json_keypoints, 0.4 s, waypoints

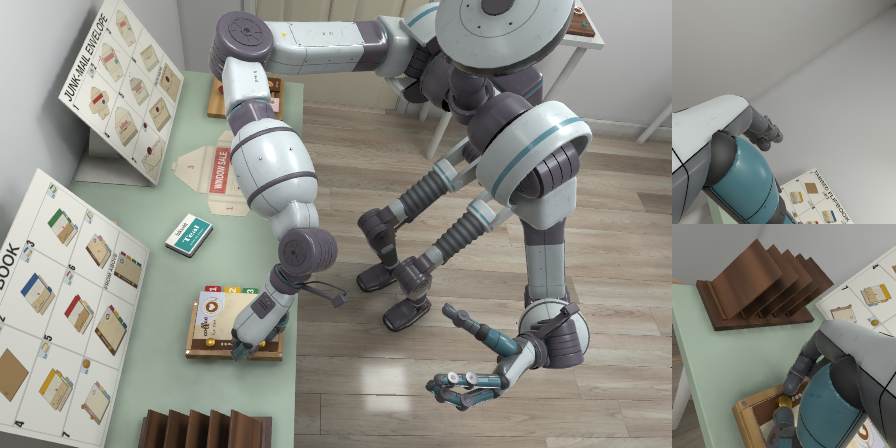R 753 198 831, 1 -1 -100, 99 16 0, 8, tips 25 36 133, 27 75 136, 9 55 90. L 515 419 1033, 65 -76 8, -75 -65 -13, 119, tips 21 13 152, 30 -130 154, 6 -130 154. Base. Camera 928 509 1773, -41 -42 -81, -84 52 15
{"right": {"points": [751.9, 198.9, 950.9, 738.7, 195.7, 830.8, 766.5, 200.3, 830.9], "thumb": [25.1, 36.5, 133.0], "index": [26.6, 75.1, 135.6], "middle": [8.8, 54.9, 90.2]}, "left": {"points": [437.9, 509.7, 1023.2, 463.5, 373.4, 1023.3, 567.4, 463.8, 1041.9], "thumb": [21.4, 13.5, 151.9], "index": [29.9, -129.6, 153.6], "middle": [5.8, -130.1, 154.5]}, "base": [0.0, 0.0, 0.000]}

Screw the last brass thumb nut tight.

{"right": {"points": [752.1, 198.6, 950.9, 742.9, 196.1, 830.9, 762.8, 199.4, 831.0], "thumb": [11.2, 41.9, 133.0], "index": [38.6, 68.7, 135.2], "middle": [8.8, 54.9, 89.5]}, "left": {"points": [437.9, 509.5, 1023.4, 463.4, 373.2, 1023.5, 567.4, 463.6, 1042.1]}, "base": [0.0, -0.1, 0.000]}
